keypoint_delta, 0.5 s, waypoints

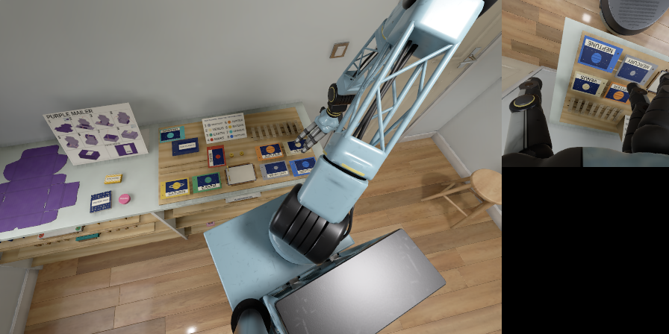R 344 860 641, 0 100 0, -90 0 -44, 152, tips 0 -93 176, 30 125 157, 0 90 178, -30 125 157. Camera 1094, 0 87 49, 100 0 0

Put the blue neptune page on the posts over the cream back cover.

R500628500t500500500i500500500r500500500
